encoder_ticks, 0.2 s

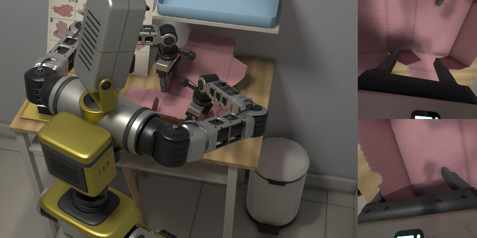R joints 73 24 -97 81 87 -60 -41, 466 -29 16, -2 31 -95, 99 12 2, 110. L joints 82 21 -94 69 85 -81 -34, 533 108 85, 1 0 -100, -99 -13 0, 84. Torso joints 375. Base. Camera -767 -771 1457, 59 38 -71, 53 -85 -1
2876,2318,950,2972,3042,1368,1582,110,2979,2286,983,2836,3017,1127,1666,84,375,0,0,2048

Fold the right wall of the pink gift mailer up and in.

2861,2303,946,2940,3054,1367,1560,110,2976,2302,984,2847,3015,1128,1660,84,374,0,0,2048
